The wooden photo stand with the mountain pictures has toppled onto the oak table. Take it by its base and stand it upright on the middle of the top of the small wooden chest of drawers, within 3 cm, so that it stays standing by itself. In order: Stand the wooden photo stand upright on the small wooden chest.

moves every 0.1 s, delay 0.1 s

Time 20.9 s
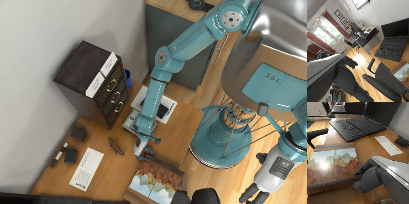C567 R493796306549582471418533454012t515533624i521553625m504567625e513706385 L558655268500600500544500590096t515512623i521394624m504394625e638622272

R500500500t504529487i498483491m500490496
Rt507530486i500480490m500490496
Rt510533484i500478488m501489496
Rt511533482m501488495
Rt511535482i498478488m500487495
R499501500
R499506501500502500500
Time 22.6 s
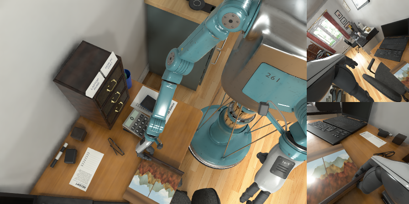C567 R492798304533583454406532490000t499541619i520541620m505562623e524714387 L558655269500600500544500590096t515512623i521394624m504394625e638622272

R503508499500511499500t521531486i499489494m500489497
R503505499500503499500
R504502498501496500500
R506499498501496502500t522530486i499490494m499488496
R507496497502499505500
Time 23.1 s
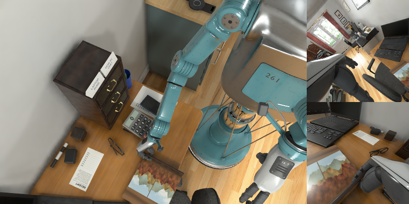C567 R492798304528583452405532501000t497545618i520538619m506562624e528716386 L558655268500600500544500590096t515512623i521394624m504394625e638622272

R508490495503500509500i499487493m499486495e509504502
R509483494505500513500e510504502
R510481495507500515500
R511479494507500517500t522530486i499487492m499486494
R511477493507499518500
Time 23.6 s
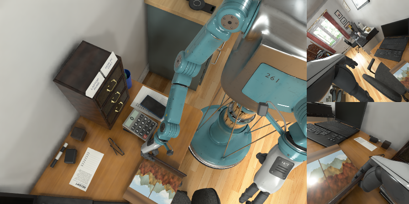C567 R496792302514591460401516502000t496546618i520538620m506561625e533718387 L558655268500600500544500590096t515512623i521394624m504394625e638622272

R509474494505498518500
R503469496500494516500
R498465497494491513500t522528487i499490493m500487494
R495466499491490509500t522522492i499494496m500489496
R494472500490490506500t523524490i499493495m500488495e485494525
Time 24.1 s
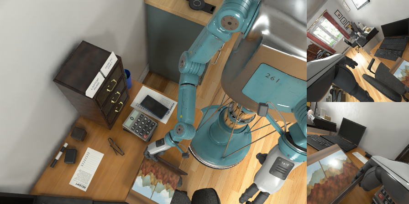C567 R498777300489592464401486495000t495547618i520536619m505561625e536719390 L558655268500600500544500590096t515512623i521394624m504394625e638622272

R494480501492492503500t523528487i499491494m499486494
R496487500494495501500t523529486i499489493
R498493500496497501500
hold
hold
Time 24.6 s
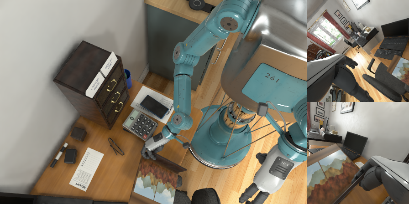C567 R496768300489587452403479485000t495548618i520536619m505562625e531717398 L558655268500600500544500590096t515512623i521394624m504394625e638622272

hold
R500500500498500499500
R501500499
R503499498497498500500
R506499496496496500500e505501503
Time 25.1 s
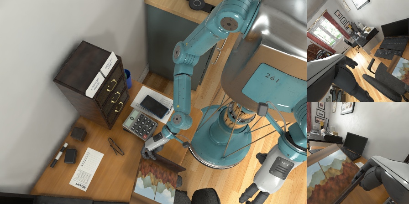C567 R496768299489587451403479484000t494549617i519535619m505561625e531717398 L558655268500600500544500590096t515512623i521394624m504394625e638622272

R508499496495494500500e509503504
R509498494494492500500e512504505
R510496493492491501500e514504505
R512493491491490500500e516504505
R513490490490489500500e518505504
